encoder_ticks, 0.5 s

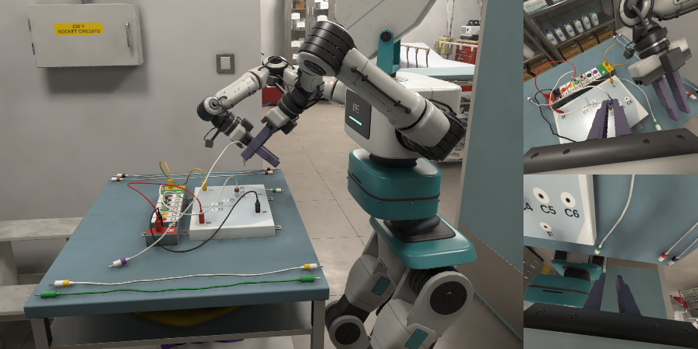R joints 108 37 -120 86 -40 108 -134, 330 -226 91, -75 3 -66, -4 -100 0, 26. L joints 127 8 -104 118 -104 64 -89, 424 -84 159, 60 -26 -75, -46 -89 -5, 13. Torso joints 333. Base. Camera 530 1158 523, -11 -94 -32, -99 12 -2
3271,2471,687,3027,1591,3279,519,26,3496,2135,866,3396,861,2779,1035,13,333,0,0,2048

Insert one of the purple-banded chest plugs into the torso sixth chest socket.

3272,2472,687,3029,1587,3275,522,26,3366,1995,794,3263,719,2733,1123,0,333,0,0,2048
